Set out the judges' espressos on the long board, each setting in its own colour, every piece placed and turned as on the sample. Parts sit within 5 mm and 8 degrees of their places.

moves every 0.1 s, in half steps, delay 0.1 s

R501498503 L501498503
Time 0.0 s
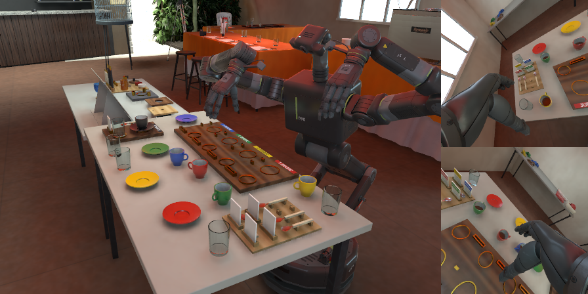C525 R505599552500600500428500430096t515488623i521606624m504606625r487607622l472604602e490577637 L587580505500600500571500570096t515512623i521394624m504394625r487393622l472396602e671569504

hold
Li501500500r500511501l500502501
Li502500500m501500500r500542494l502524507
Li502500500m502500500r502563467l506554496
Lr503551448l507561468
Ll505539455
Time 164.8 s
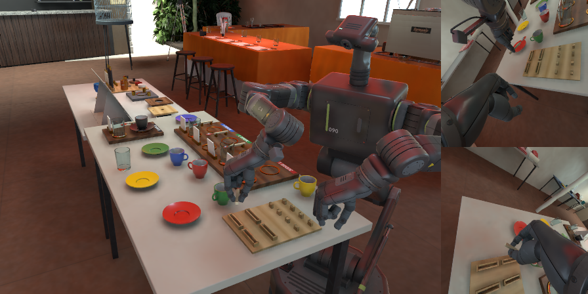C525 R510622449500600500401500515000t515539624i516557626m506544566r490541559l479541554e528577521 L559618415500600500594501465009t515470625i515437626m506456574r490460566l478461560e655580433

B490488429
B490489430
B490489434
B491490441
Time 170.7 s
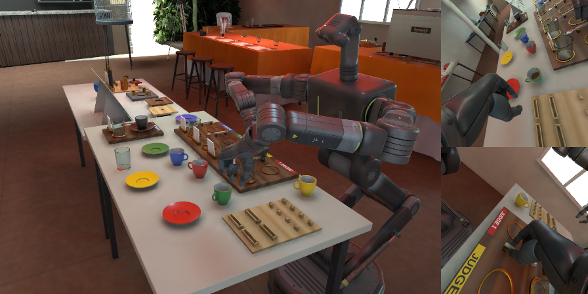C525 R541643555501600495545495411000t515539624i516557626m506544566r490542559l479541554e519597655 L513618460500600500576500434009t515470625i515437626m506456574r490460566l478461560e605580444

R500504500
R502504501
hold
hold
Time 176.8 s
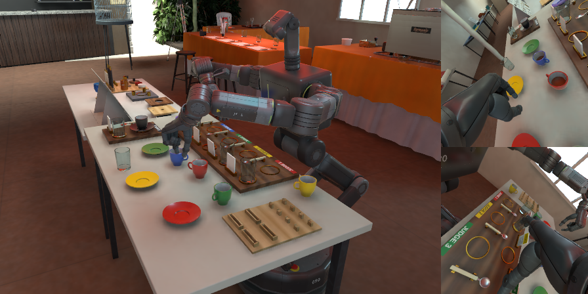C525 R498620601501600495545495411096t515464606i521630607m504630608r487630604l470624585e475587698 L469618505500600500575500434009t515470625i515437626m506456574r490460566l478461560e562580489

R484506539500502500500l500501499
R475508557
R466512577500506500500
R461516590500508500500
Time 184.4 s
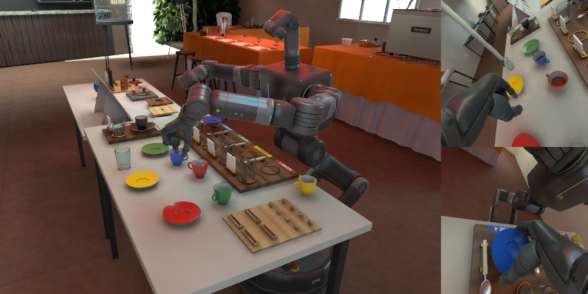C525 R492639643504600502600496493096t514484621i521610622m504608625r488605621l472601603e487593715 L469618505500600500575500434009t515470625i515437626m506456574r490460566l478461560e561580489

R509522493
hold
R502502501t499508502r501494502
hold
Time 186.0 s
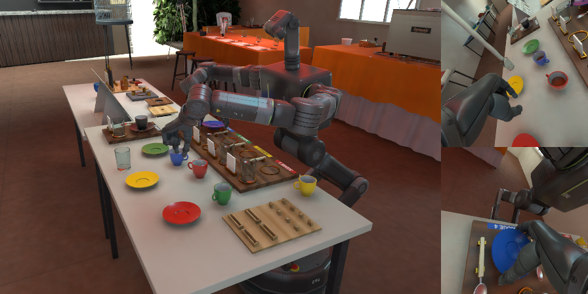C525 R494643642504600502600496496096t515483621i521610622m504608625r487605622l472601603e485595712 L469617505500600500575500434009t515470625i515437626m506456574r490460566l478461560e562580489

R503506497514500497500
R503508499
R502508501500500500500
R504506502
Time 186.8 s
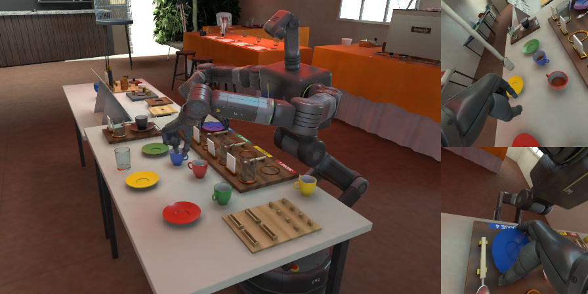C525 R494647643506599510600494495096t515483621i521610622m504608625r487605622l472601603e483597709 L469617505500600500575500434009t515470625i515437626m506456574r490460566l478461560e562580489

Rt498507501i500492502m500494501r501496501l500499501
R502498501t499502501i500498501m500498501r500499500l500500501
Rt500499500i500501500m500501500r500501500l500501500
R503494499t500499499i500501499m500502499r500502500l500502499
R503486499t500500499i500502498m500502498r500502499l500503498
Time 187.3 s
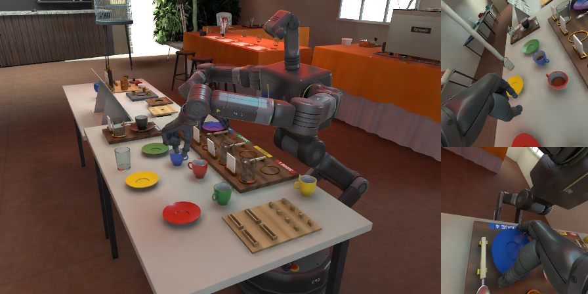C525 R494647643506599510600494495096t515480620i521611622m504609625r487606622l472602604e483597709 L469618505500600500575500434009t515470625i515437626m506456574r490460566l478461560e562580489

R501476498t500499498i500505497m500503498r500502499l500504498
R494458493500504500500t500495497i500507495m500507495r500507496l501504497
R483442484500508500500t500492495i500512492m500512492r500514491l499513490e490478492
R464438468497514501500t499488491i500515489m500511491r500515490l498516486
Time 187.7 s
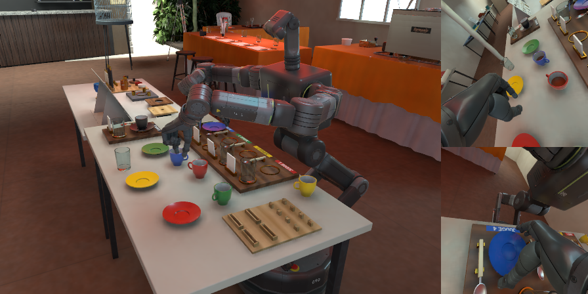C525 R493642642506599510600494494096t515479618i521612622m504612623r487609620l472605602e482596709 L469617505500600500575500434009t515470625i515437626m506456574r490460566l478461560e562580489

R444442451497522501500t498488491i500514488m500511491r500515488l497517485
R431454437496526500500t500492493i500510490m500510491r500511491l499509491
R426468433496528500500i500505495m500507494l499505494
R422480431495528502500t501498497e471490445
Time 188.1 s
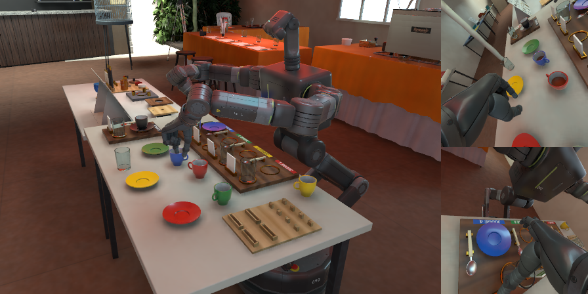C525 R480630630508600506597494478096t514465608i521629608m504628610r487629606l470624585e477592702 L469617505500600500575500434009t515470625i515437626m506456574r490460566l478461560e561580489

R421486430496528505500e473490444
R421492429496528505500e473494439
R422498427497528503500e475498435
R419504428497528503500e478500433
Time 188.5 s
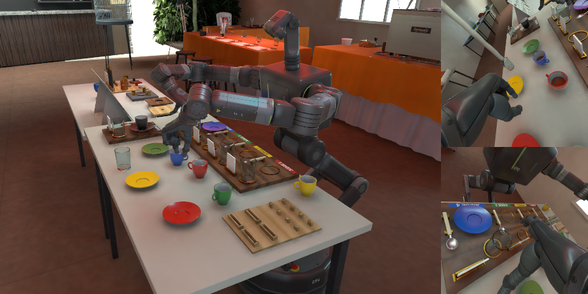C525 R463627615507600502591494458096t515463606i521630607m504630608r487630605l470623586e471590690 L469618505500600500575500434009t515470625i515437626m506456574r490460566l478461560e562580489

R419506430496530505500e481500431
R422514431496530505500e485502431
R424522432495528507500e487506427
R429536436495526507500e489512428
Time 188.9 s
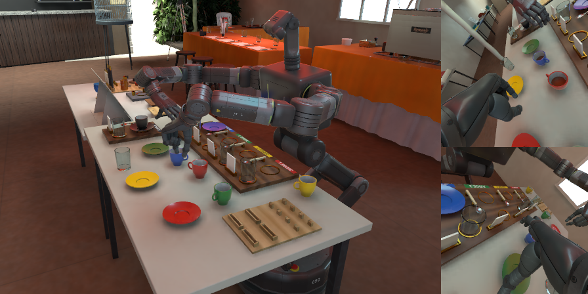C525 R446629600506600498579494440096t515463606i521630607m504630608r487630605l470623586e467590675 L469617505500600500575500434009t515470625i515437626m506456574r490460566l478461560e562580488

R435550443496526505500
R452558459498520504500
R473558476498512504500
R489548491
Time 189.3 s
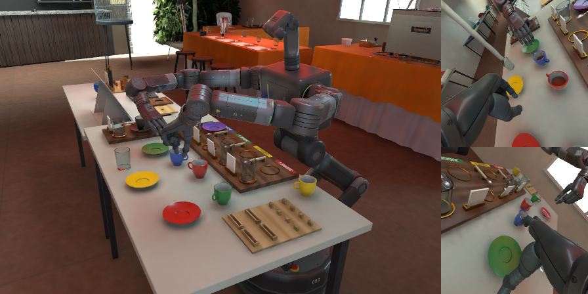C525 R434640589503600495569494428096t515463606i521630607m504630608r487630605l470623586e466594662 L469618504500600500575500434009t515470625i515437626m506456574r490460566l478461560e562580488

R496532498
R502514501
hold
R502498501
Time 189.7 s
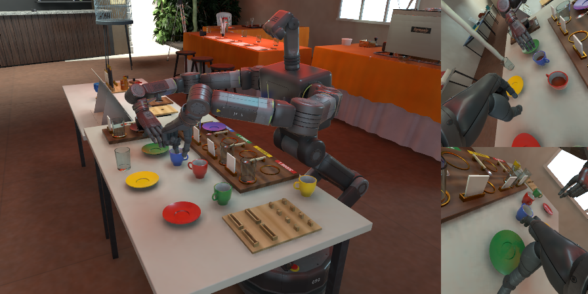C525 R433646588503600495568494427096t515463606i521630607m504630608r487630605l470623586e466598660 L469617505500600500575500434009t515470625i515437626m506456574r490460566l478461560e562580488

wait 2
R502506501t500503503i500496503m500497503r500498502l501496504
R502516501t500505505i500494505m500495505r500496504l502495506
R504524502r500496504l501495506
R504522502t500504503i500495504m500495504r500495504l500495505
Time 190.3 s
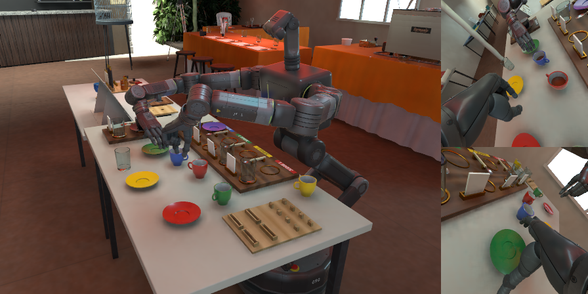C525 R432647588502600495568495427096t515465607i521628609m504629610r487629606l471620590e466599660 L469617505500600500575500434009t515470625i515437626m506456574r490460566l478461560e562580488

R502518501t500503503i500495504m500494504r500495504l500495504
R502510501t500503503i500495504m500494504r500495504l500495504
R502506501t500503502i500495504m500495504r500495504l500495504
Rt500503502i500495504m500496504r500495504l500495504
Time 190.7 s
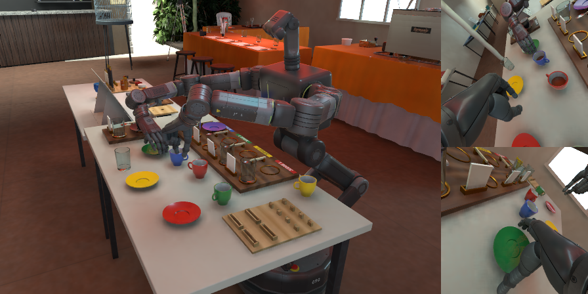C525 R433652588502600495568495427096t515471613i521621615m504621616r487622612l472612597e466601659 L469618505500600500575500434009t515470625i515437626m506456574r490460566l478461560e562580488

Rt500504502i500495503m500495503r500495504l500495503
Rt500505503i500494504m500494503r500495503l500494504
Rt500505503i500494504m500494504r500494503l500495503
Rt500505503i500494503r500494503l500497502
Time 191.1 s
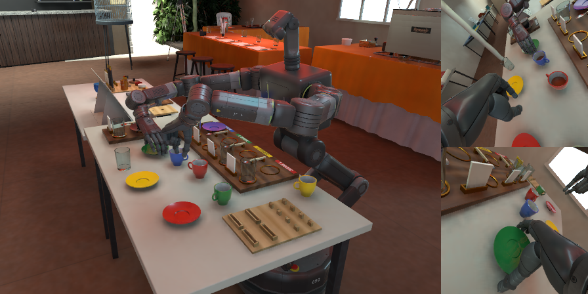C525 R432652588502600495568495427096t515475615i521616619m504616620r487617616l472606601e466601659 L469617505500600500575500434009t515470625i515437626m506456574r490460566l478461560e562580488

Rt500504503i500499500m500495503l501498501
Rt500504502m500494502r500496503
Rt500501501m500494502r500496502
Rt500503501i500499500m500499500r500495502l500501499
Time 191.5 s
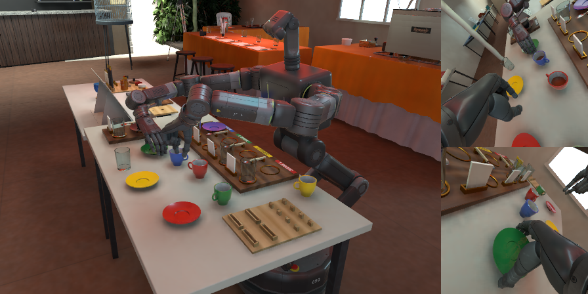C525 R432652588502600495568495427096t515480619i521612621m504609624r487610620l472602604e466601659 L469617505500600500575500434009t515470625i515437626m506456574r490460566l478461560e562580488

Rt500508503i500497502m500499500
Rt500513504i500494502m500498500
Rt500515504i500492503m500494501r500497501
Rt499512503
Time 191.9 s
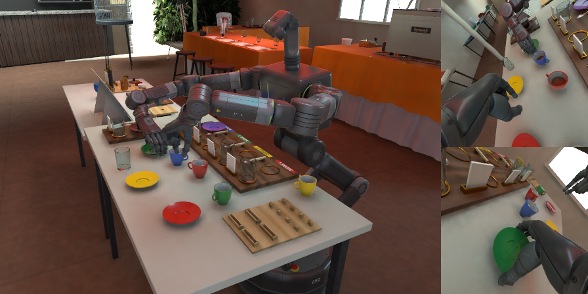C525 R432652588502600495568495427096t515484621i521612621m504609624r487607621l472603603e466601659 L469617505500600500575500434009t515470625i515437626m506456574r490460566l478461560e562580488

Rm500492501r501495501
hold
Rt498510502i500491503
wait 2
R504490502
R504478502e499484502
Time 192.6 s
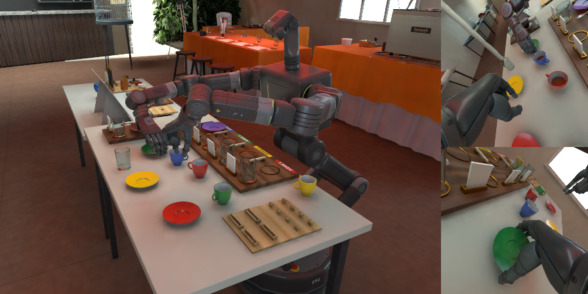C525 R432652588502600495568495427096t515485621i521612621m504610624r487606621l472603603e466601659 L469618505500600500575500434009t515470625i515437626m506456574r490460566l478461560e562580488

R507458503499498502500
R515440506499496502500t497509502
R533426509500488500500
R550422514501480498500
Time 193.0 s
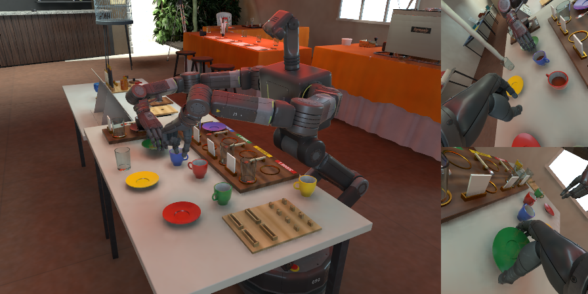C525 R434645588502600495569495428096t516485621i521611621m504610624r487606621l472603603e466597662 L469618505500600500575500434009t515470625i515437626m506456574r490460566l478461560e562580488

R570430518501476498500
R584442522501476498500e502476538
R592454523503474499500e506478539
R596464524503474499500t496509502m501492502r501495501e505486535
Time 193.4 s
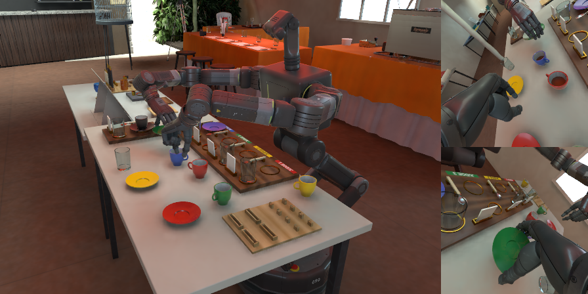C525 R445632591503600496579495438096t515484621i521611621m504609624r487606621l472603603e466591669 L469617504500600500575500434009t515470625i515437626m506456574r490460566l478461560e562580488

R600472526501474498500e506494533
R601480527501474498500e506498528
R604484526503474499500e505498524
R604490526503474499500e504500521
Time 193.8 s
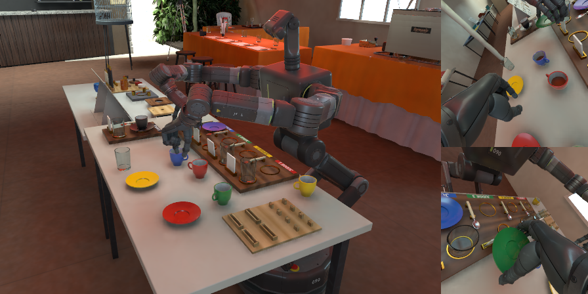C525 R468625597503600498590496456096t514484621i522611621m504609624r488606621l472603603e468589677 L469617505500600500575500434009t515470625i515437626m506456574r490460566l478461560e562580489

R604494526501474498500e503502514
R602500525501474498500e502504510
R602512525501474498500e501506503
R600524526503474499500t498509502i499492503e499512497
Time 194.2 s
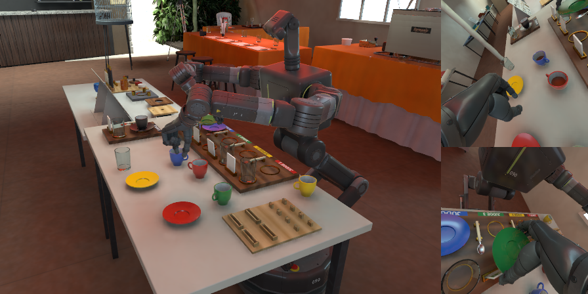C525 R490624602503600500597497474096t514484621i522611621m504609624r488606621l472603603e468589680 L469617505500600500575500434009t515470625i515437626m506456574r490460566l478461560e562580488

R586544522503476499500e498522490
R570558518501478498500e498528488
R547564511501484498500e498532488
R526558506501492498500e500530494
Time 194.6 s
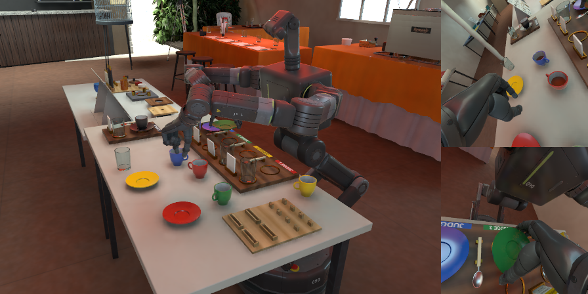C525 R508633607503600502600497492096t514484621i521611621m504609624r488606621l472603603e468593679 L469617505500600500575500434009t515470625i515437626m506456574r490460566l478461560e562580489

R511544505t499509502
R506526502
R502512501
hold
